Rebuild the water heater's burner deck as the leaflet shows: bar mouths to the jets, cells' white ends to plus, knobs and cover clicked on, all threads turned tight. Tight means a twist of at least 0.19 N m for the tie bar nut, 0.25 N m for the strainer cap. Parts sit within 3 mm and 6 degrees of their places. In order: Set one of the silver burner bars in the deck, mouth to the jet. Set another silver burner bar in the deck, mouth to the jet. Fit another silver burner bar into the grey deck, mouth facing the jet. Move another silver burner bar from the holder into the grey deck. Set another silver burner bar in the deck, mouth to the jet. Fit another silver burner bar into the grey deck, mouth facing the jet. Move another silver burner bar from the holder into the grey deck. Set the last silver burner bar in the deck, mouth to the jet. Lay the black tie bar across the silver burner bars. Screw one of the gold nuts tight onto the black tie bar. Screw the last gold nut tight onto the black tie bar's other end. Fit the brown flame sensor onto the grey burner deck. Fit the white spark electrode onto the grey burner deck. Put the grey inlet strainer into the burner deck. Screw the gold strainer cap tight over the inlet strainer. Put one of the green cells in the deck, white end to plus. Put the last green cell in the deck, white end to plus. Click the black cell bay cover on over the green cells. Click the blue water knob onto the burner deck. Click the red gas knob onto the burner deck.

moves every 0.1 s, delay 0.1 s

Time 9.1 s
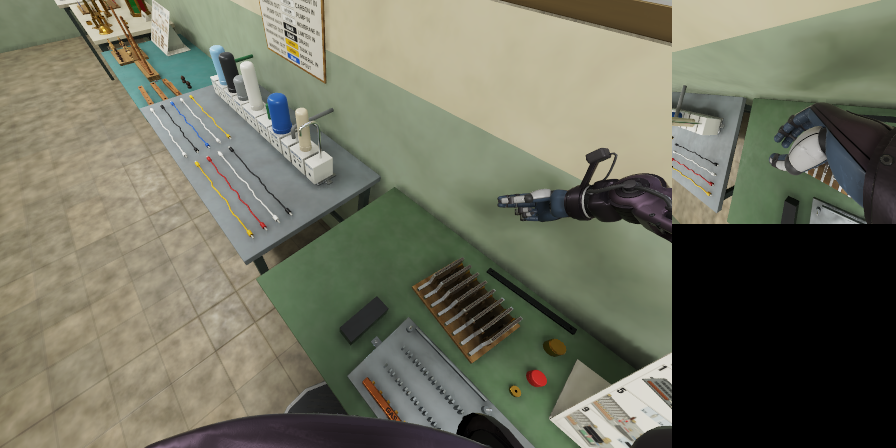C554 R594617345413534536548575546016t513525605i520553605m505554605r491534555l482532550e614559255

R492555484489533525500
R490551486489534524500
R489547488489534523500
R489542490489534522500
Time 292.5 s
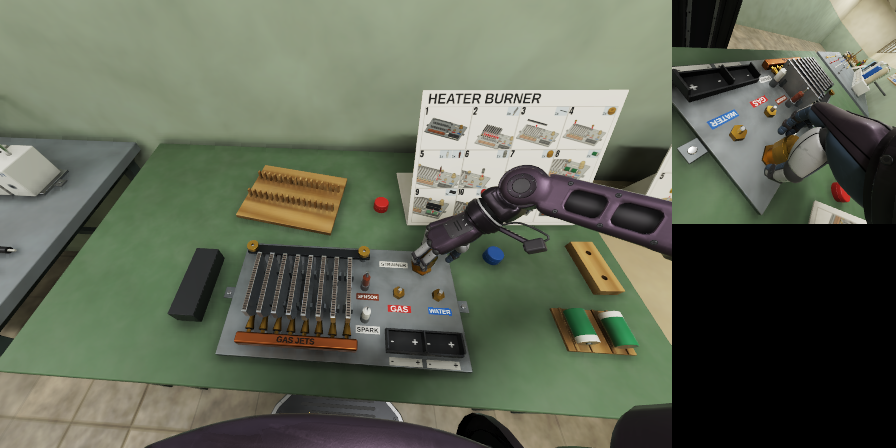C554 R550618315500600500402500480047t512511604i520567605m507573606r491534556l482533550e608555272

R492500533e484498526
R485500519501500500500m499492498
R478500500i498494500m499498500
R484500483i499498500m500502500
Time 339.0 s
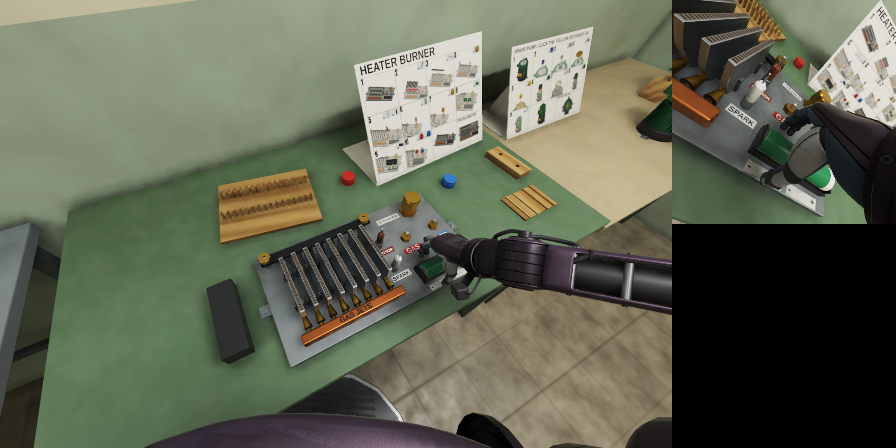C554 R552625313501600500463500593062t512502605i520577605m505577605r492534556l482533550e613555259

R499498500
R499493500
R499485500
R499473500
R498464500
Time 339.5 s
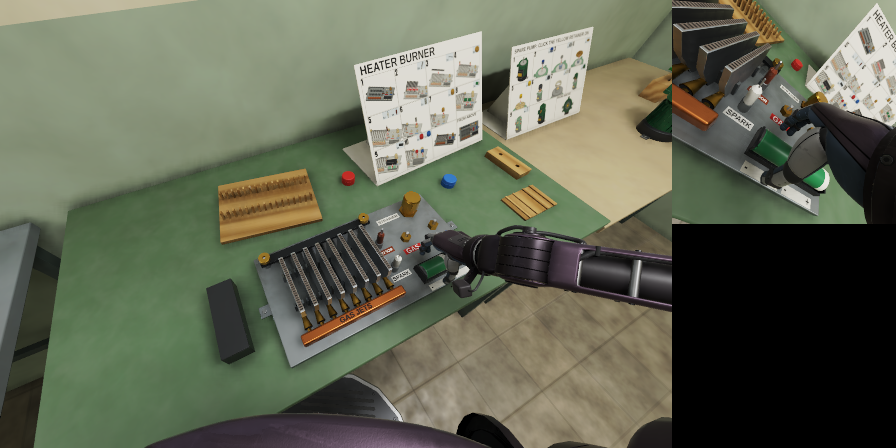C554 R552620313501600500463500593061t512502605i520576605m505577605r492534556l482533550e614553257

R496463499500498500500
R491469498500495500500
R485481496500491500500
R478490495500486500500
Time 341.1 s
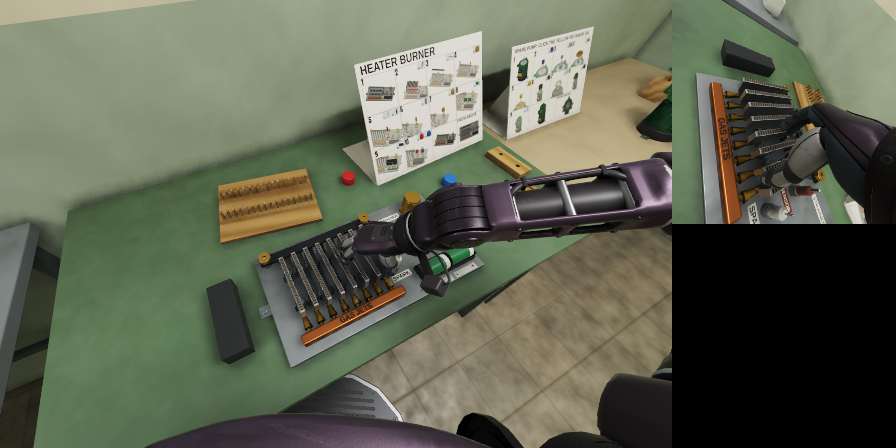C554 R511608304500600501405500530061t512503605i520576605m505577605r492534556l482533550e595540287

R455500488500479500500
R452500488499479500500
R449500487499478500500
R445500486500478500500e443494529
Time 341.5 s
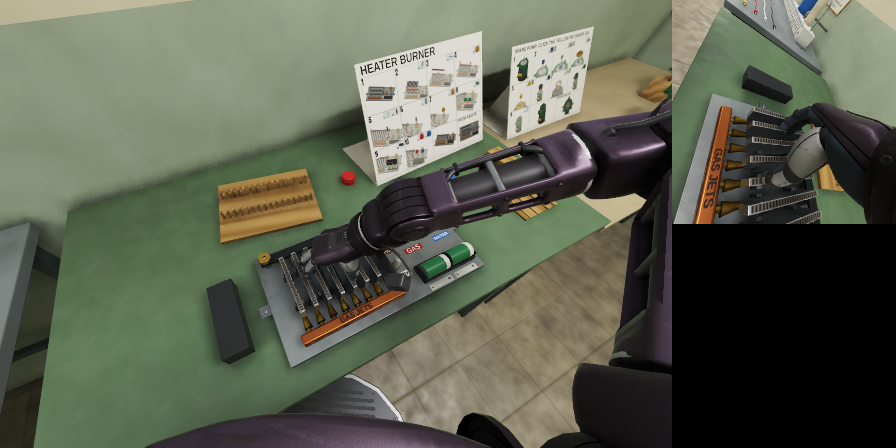C554 R493608299501600500400501502061t512503605i520576605m505577605r492534556l482533550e577537300

R442500484500479501500e439499525
R440500484500481501500e437502520
R439499484500483501500
R440499485500484501500
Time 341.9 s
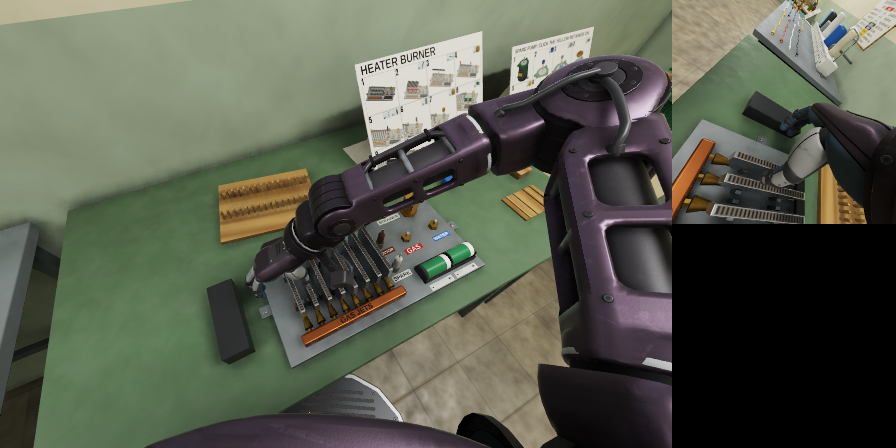C554 R471607294501600500403501476061t512503605i520576605m505577605r492534556l482533550e553537308

R445500486500485500500
R452501488500487500500
R464508491500490501500e468527502
R475517493500494501500e480537502
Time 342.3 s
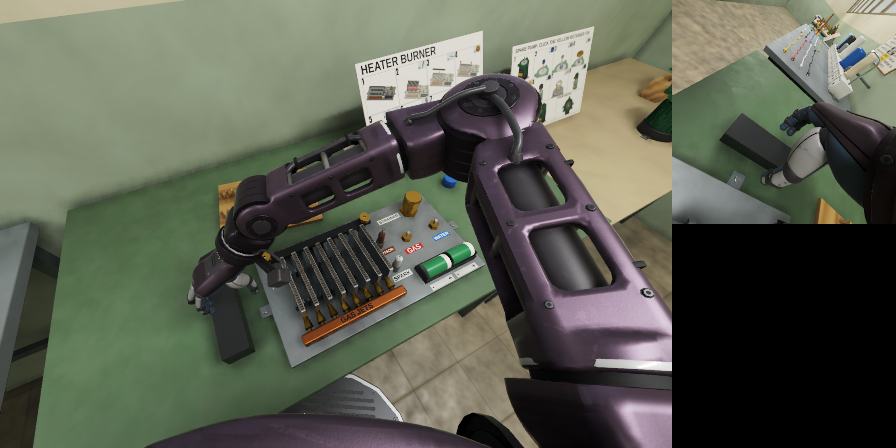C554 R453608289501600500409501459061t512503605i520576605m505577605r492534556l482533550e536545311

R488525496501497501500
R495527499e498536499
R499523500e501531498
R500515500500500500500e502525498
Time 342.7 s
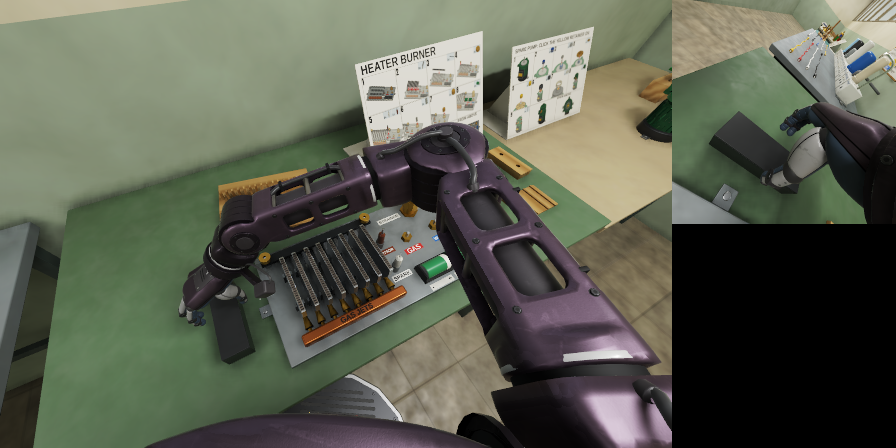C554 R450618289500600500410500457061t512503605i520576605m505577605r492534556l482533550e533559310

R500507499
hold
hold
hold
hold
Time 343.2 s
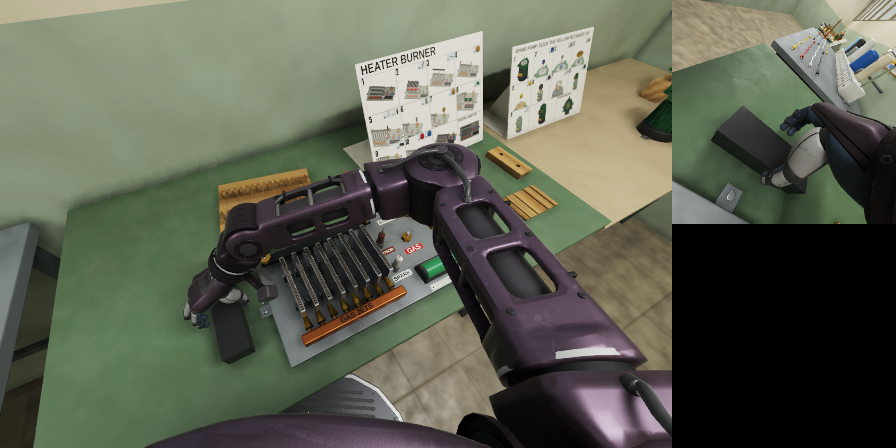C554 R450620288500600500410500456061t512503605i520576605m505577605r492534556l482533550e533562310

R501500500
hold
hold
R500499499
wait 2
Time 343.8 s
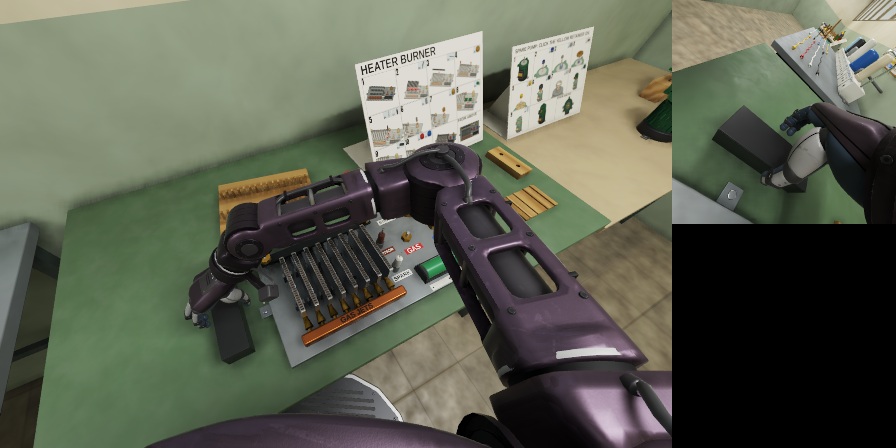C554 R450620289500600500410500456061t512503605i520576605m505577605r492534556l482533550e534562310

R499503499
R499507499e500512498
R499512498e500518497
R500513498e502519497
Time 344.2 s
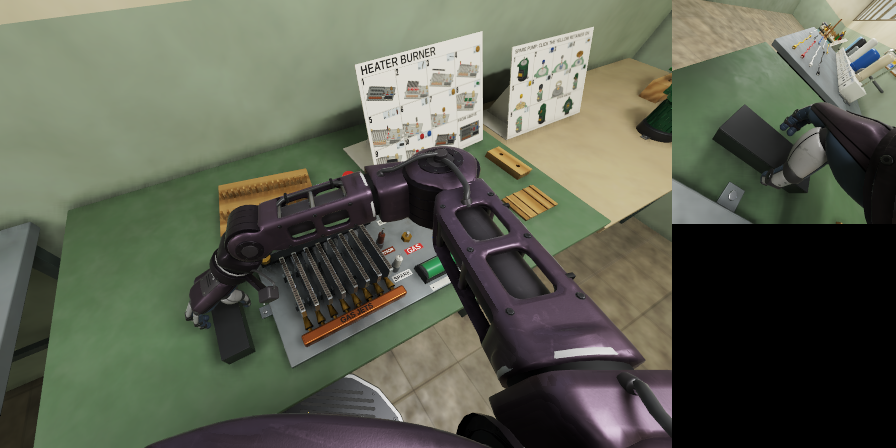C554 R450622288500600500410500456061t512503605i520576605m505577605r492534556l482533550e534565310

R500511498e502516497
R500507499e501514497
Re501508498
R500502499
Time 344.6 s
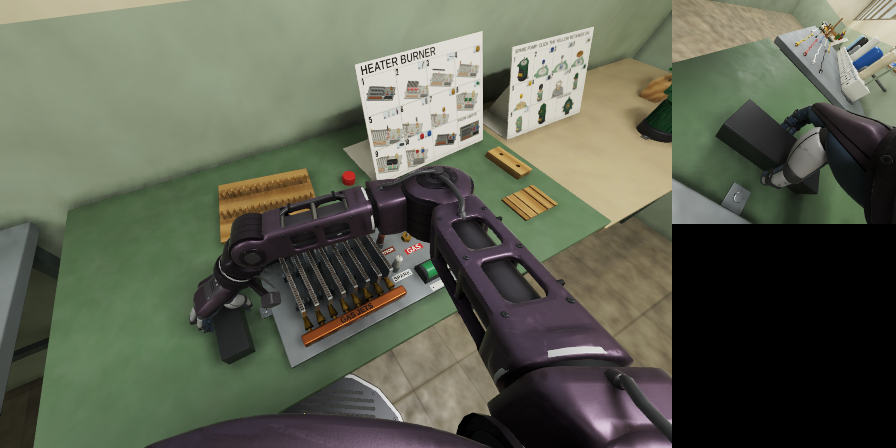C554 R450625288500600500410500456061t512503605i520576605m505577605r492534556l482533550e534570308

hold
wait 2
Rt502513500i498487500m498488500
Rt503525500i499488501m498488501
Rt504534497i500482499m498482497
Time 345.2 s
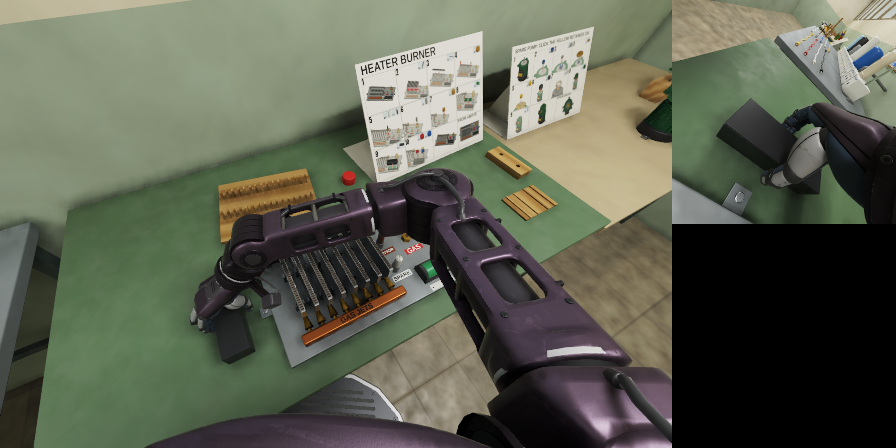C554 R450625288500600500410500456051t513508605i519570606m504571606r492534556l482533550e534571308

Rt504536492i500482497m500483495
R499500500t504538490i501481497m500482495
Rt502539489i500482497
hold
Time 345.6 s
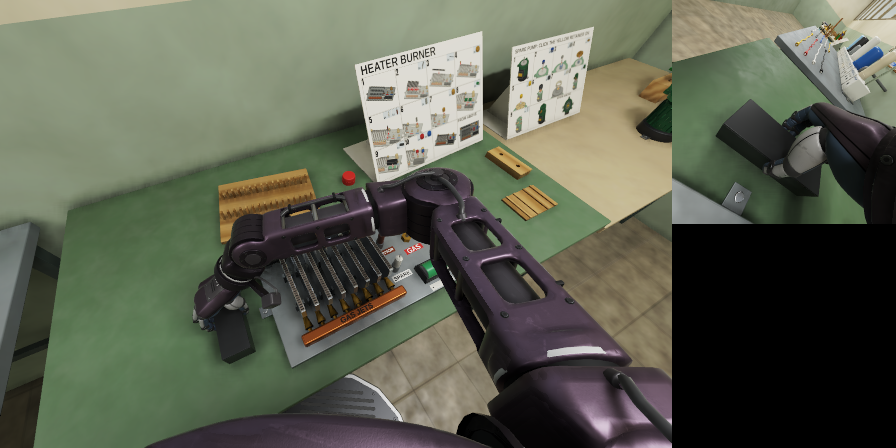C554 R450625288500600500410500456043t515513606i520568606m503568606r492534556l482533550e534570308

hold
hold
R500494499e503502500
R500485499e503506499
R499470499e504505499
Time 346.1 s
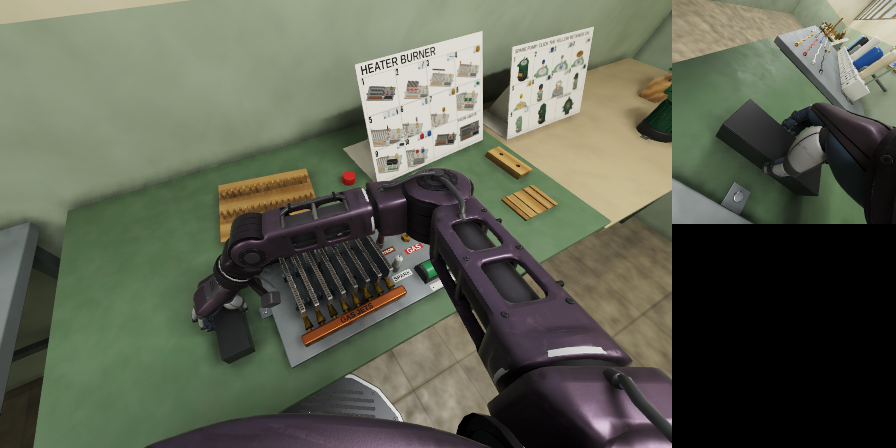C554 R450623288500600500410500456043t515513606i521568606m503568606r492534556l482533550e535571308

R500458500e501495501
R501452500500501500500e502483504
R504455501500502500500e505474506
R513467502500505500500e515478505
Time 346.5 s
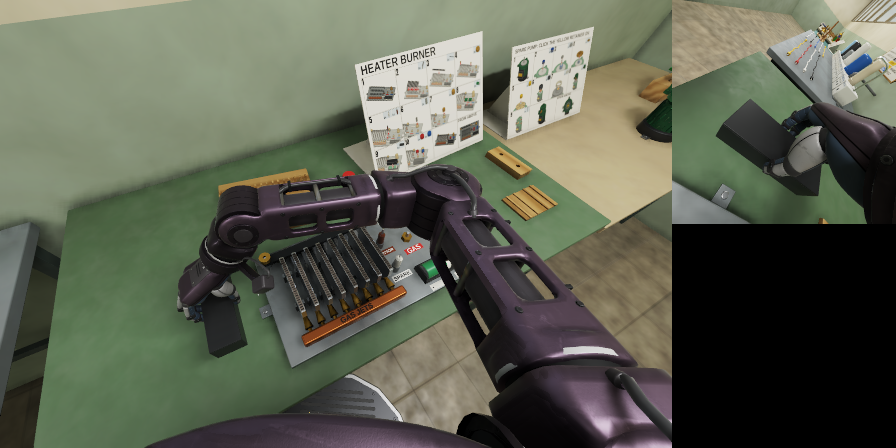C554 R451607288500600500409500458043t515513606i521568606m503568606r492534556l482533550e536566309

R524480506500510500500
R537492510500515500500
R546497512499519500500
R551500513499521500500
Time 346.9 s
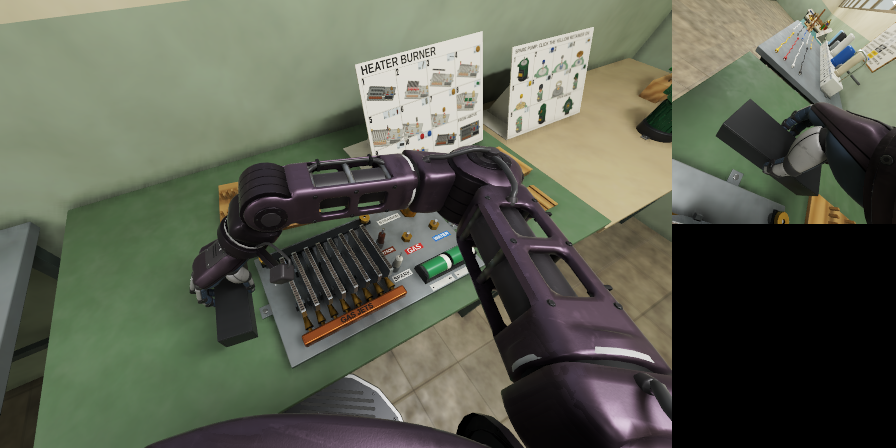C554 R463601292500600500403500474043t515513606i521568606m503568606r492534556l482533550e550563309

R552500513500521500500
R552500514500521499500
R553500514500522499500
R553500514499522499500
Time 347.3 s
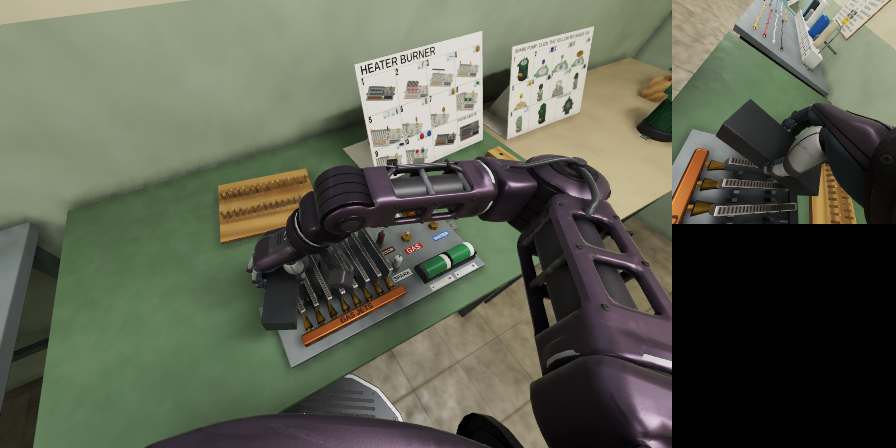C554 R483601297500600500400500503043t515513606i521568606m503568606r492534556l482533550e573563303

R552500513500521499500
R552500514500521499500
R553500514500522499500
R552500514500522500500
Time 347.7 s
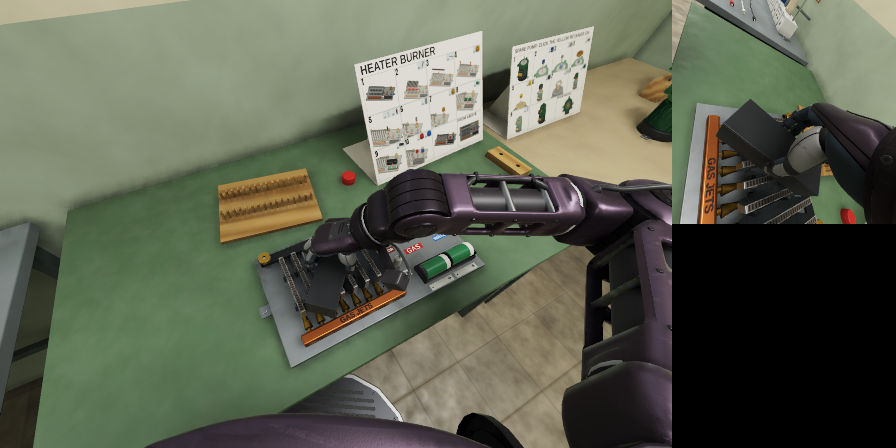C554 R504602303500600500405500531043t515513606i521568606m503568606r492534556l482533550e592562290

R552500514500522500500
R552500514500522499500e537491455
R552500514500522499500e531490455
R553500514500522499500e526491455
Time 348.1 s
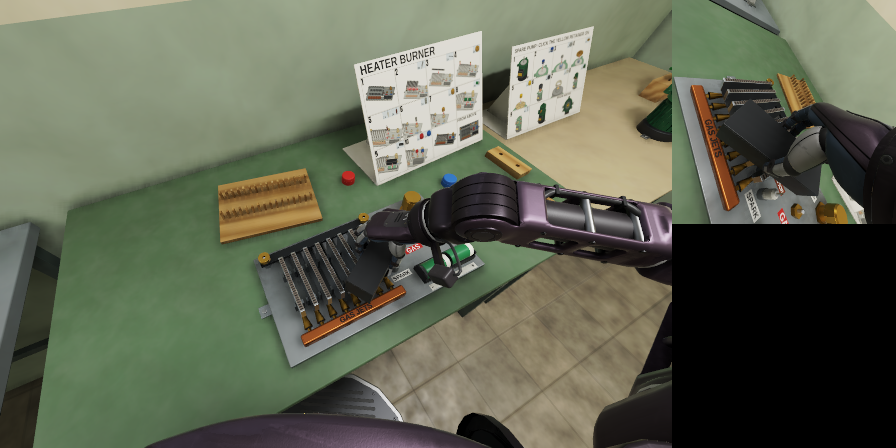C554 R524602308499600500418500557043t515513606i521568606m503568606r492534556l482533550e606559273

R552500514500521499500e523492456
R553500514500521499500
R551500514500521500500
R548500513500520500500
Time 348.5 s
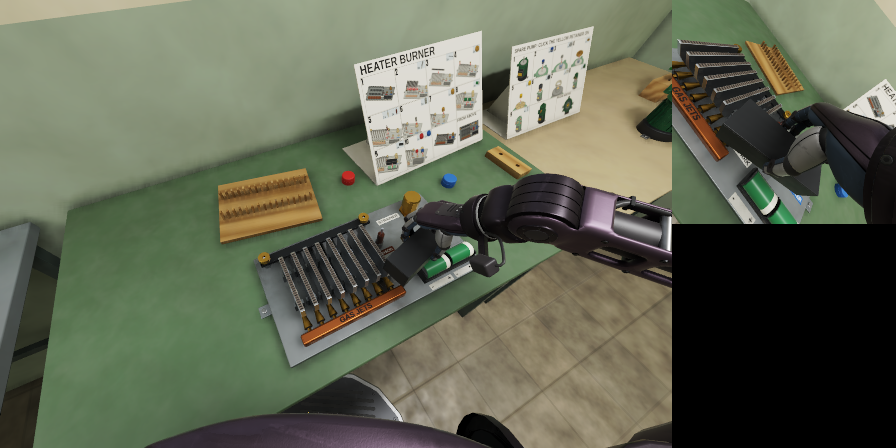C554 R544602313499600500437500578043t515513606i521568606m503568606r492534556l482533550e614557257

R542500511500518499500
R532504509500514499500
R525510507500511499500
R514519504500506500500
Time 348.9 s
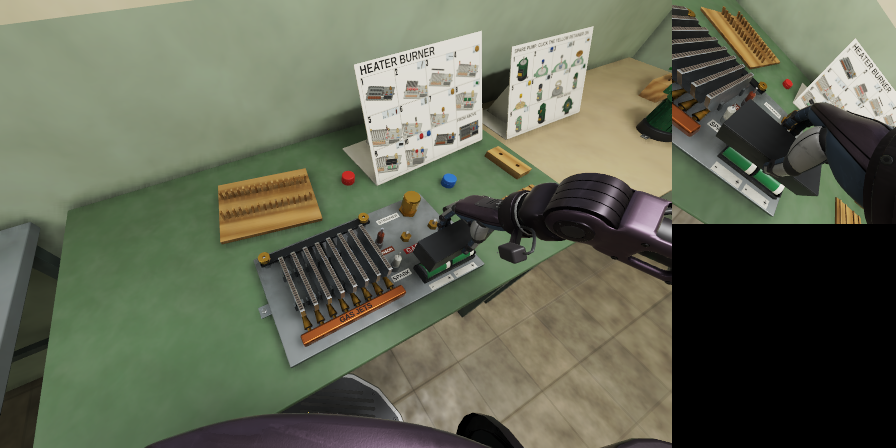C554 R558603317500600500454500589043t515513606i521568606m503568606r492534556l482533550e616556249

R506524502500503500500
R500522500
R499515500
R499507500
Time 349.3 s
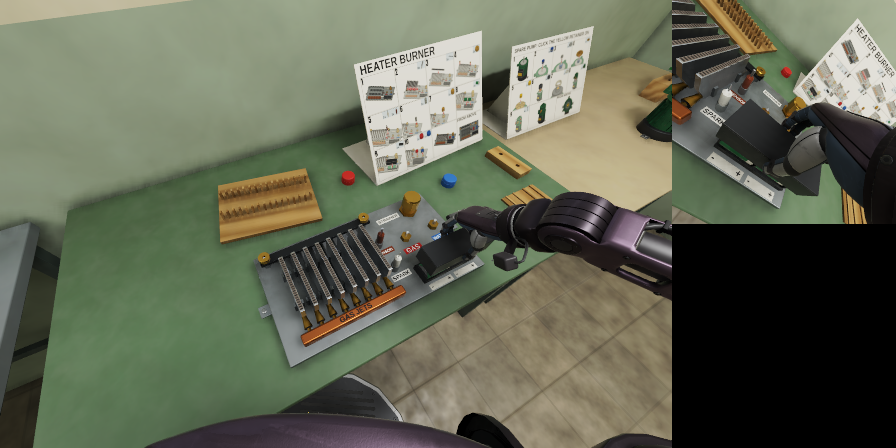C554 R560611317500600499456500590043t515513606i521568606m503568606r492534556l482533550e616557248

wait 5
R498499500
hold
hold
hold
R499501500
R499503500500500499500
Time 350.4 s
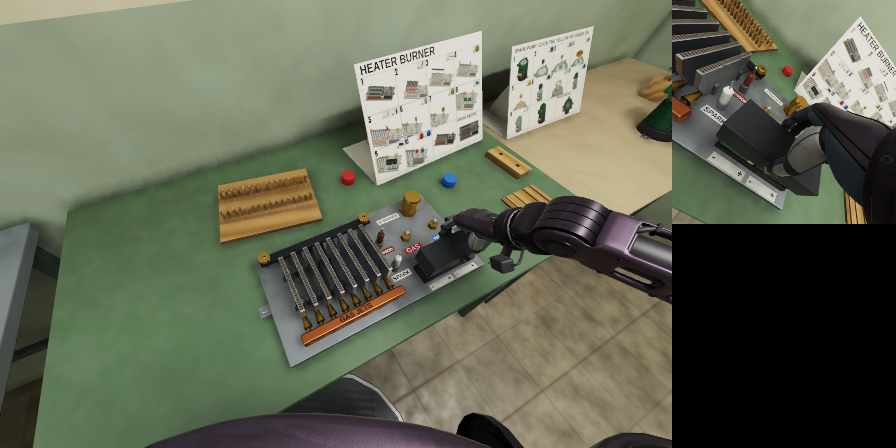C554 R560612318500600500456500590043t515513606i521568606m503568606r492534556l482533550e616558249

R499505500499500499500
R499506500
R499506500499499499500
R499506500
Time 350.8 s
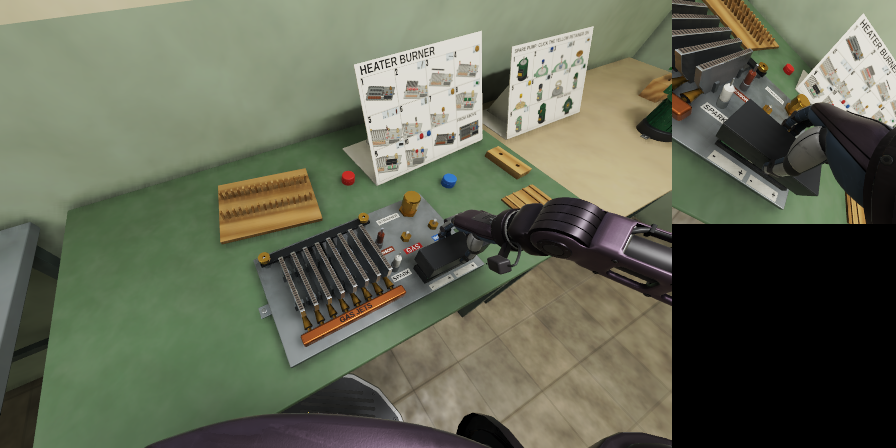C554 R560614318500600499456501590043t515513606i521568606m503568606r492534556l482533550e615559250

R499505500
R499504500
R499504500
R499505500
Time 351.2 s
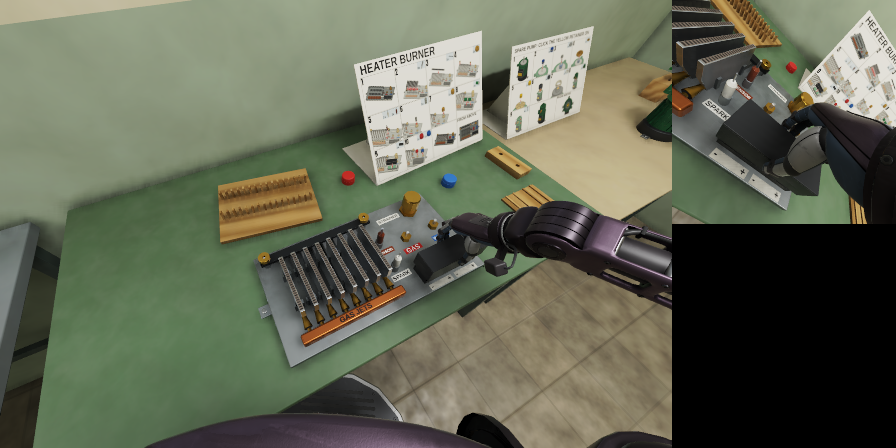C554 R560616318501600498455502589043t515513606i521568606m503568606r492534556l482533550e615559250

R499506499
R499506499
R499506499
R499506500
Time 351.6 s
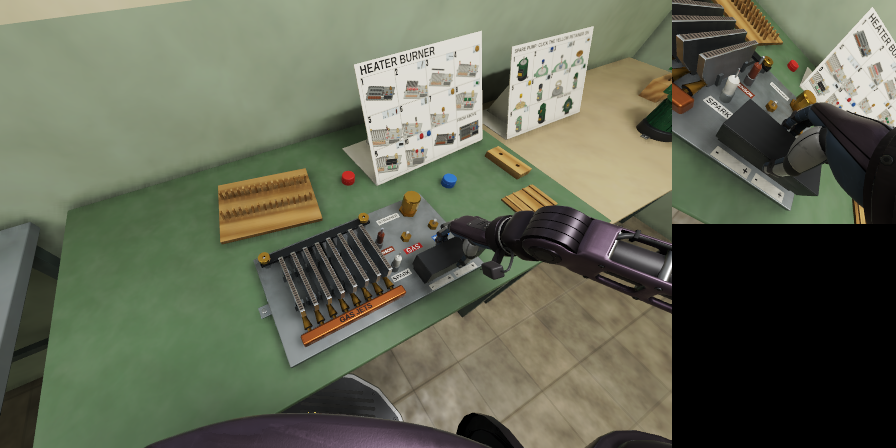C554 R560618318501600498455502589043t515513606i521568606m503568606r492534556l482533550e615560250

R499506500
R499506500
R499506500
R499505500
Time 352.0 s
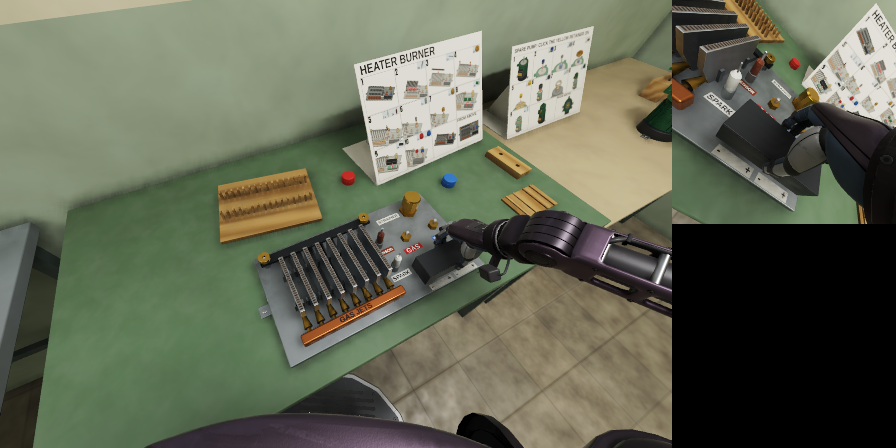C554 R560621318501600498455502589043t515513606i521568606m503568606r492534556l482533550e615561251

R499503500
hold
hold
R499501499
R499503499
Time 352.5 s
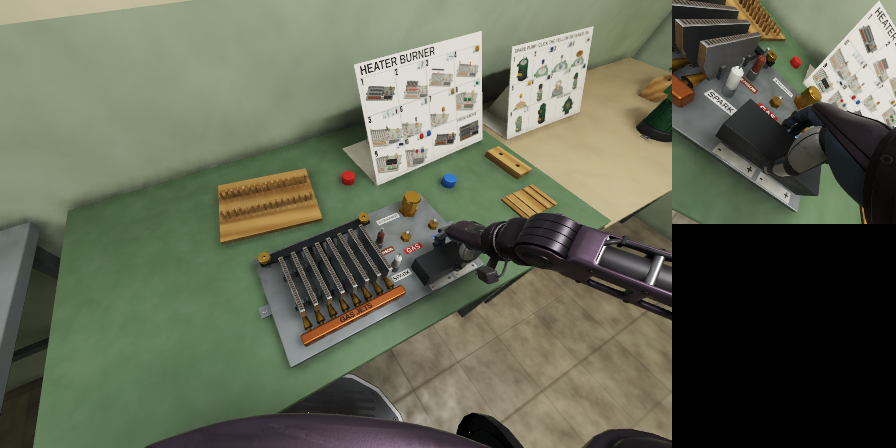C554 R560622318501600498455502589043t514513606i521568606m503568606r492534556l482533550e615561251

R499506499
R499508500499500501500
R500510499
R500512499
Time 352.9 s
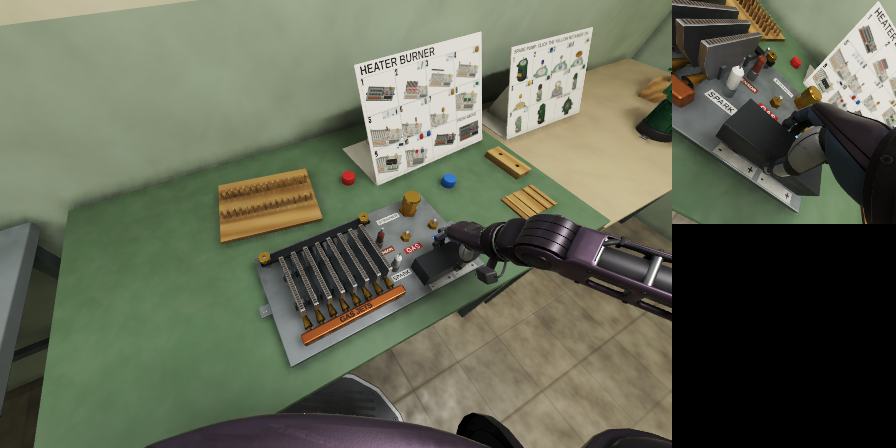C554 R560623318500600498455501589043t514513606i521568606m503568606r492534556l482533550e615561252

R500512499
hold
hold
Rt499508499i499496499m503496499r500500499
R500511499t499503499i499492499m502492498r500500497l501500498
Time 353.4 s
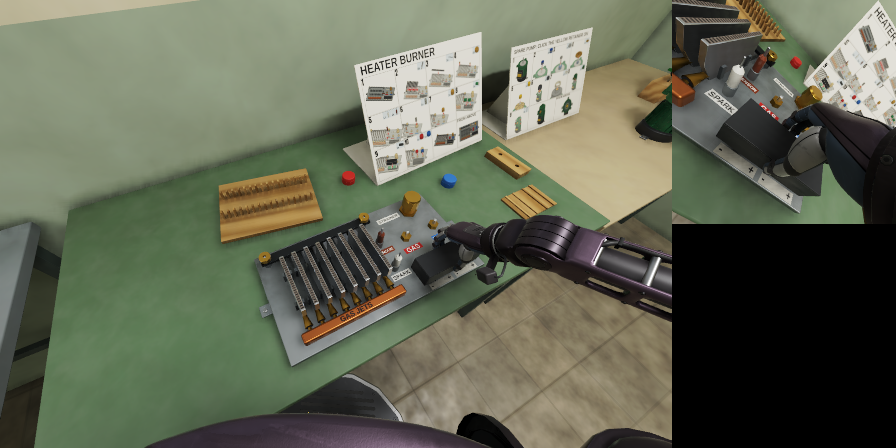C554 R560623318500600499455501589043t514513606i521568606m503568605r492534556l482533550e615562252

Rt500513498i498487498m502487497
Rt501518497i499484498m500485497
Rt501513498i499490498m500490498r500500498l500500498
Rt501507499i500494499m500494499r500500498
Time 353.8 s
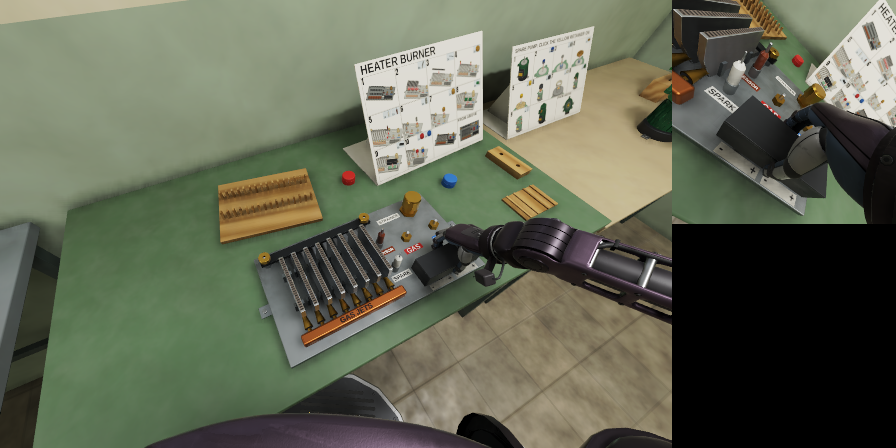C554 R560625318500600498455501589044t513510606i520567605m505567605r492533552l482533547e615562251

R500500498t501502500i500496500m500496500r500500498l500500498
R500494498t501498500i500498500m500497500r500500498l500501498
R500484498t500496500m500498500r500500498
R500473499t500495500i500498500
R502472505500503500500t499494500i499498500r499501499
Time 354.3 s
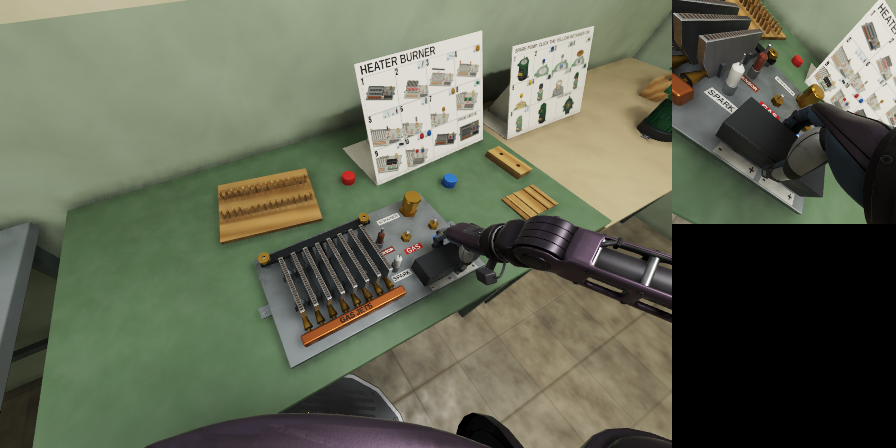C554 R560621318500600498455502589048t514508606i520568605m505568605r492533550l482534545e615560250

R505480516500506500500t499499499i499505500m500505500r500499503l501498503
R508491531500511500500e495499519
R512497545500515499500r500499503e492502528
R515499554501519499500r500500502e488504534
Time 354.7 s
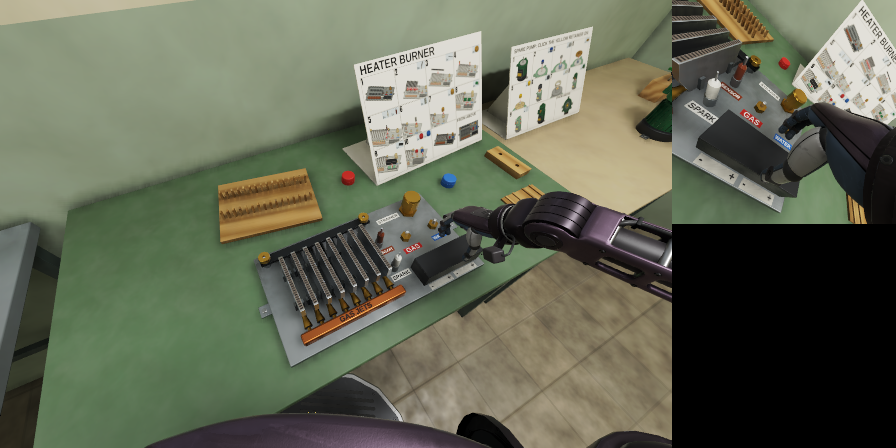C554 R562615326500600497464502593054t513506605i519572605m505572605r492532552l483532547e613560257

R516500557501520499500l500500501
R516499558501521499500
R516500558501521499500r500501501
R516500558502521499500l500500501
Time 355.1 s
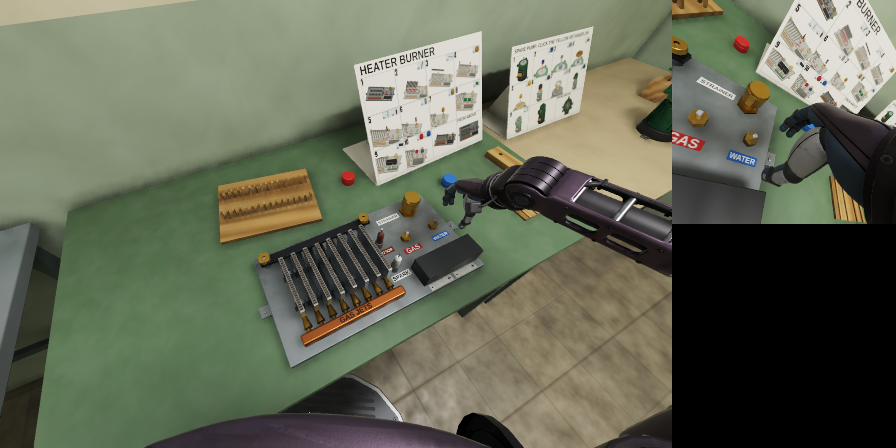C554 R569615347500600497490503599055t513506605i519573605m505573605r492533554l483532548e607563271

R517500558502521499500
R516499556502520499500r500500501e470504539
R515499552501519499500l500501501e467500539
R512501544501516499500
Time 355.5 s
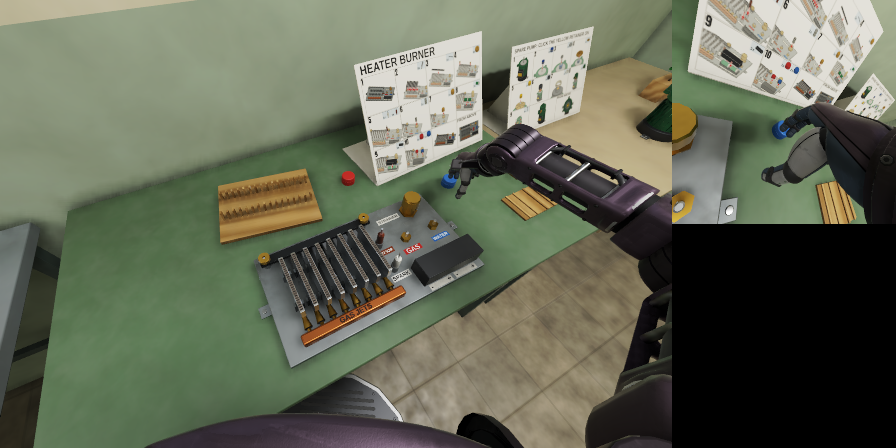C554 R575615369499600498516502599055t513506605i519573605m505573605r492533555l483532549e596564285

R510505536501514499500
R507511524502509499500
R504519513501505499500
R501521504
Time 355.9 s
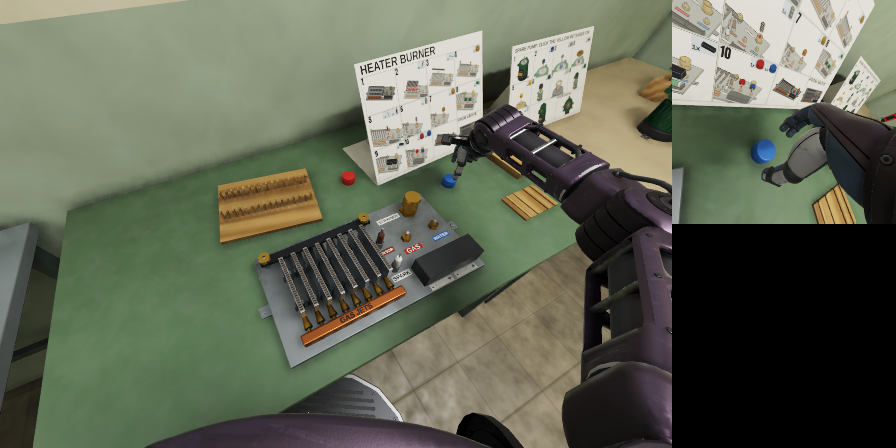C554 R579618381499600499531501595055t513506605i519573605m505573605r492533555l482533550e586566294

R500517500
R499510499
hold
hold
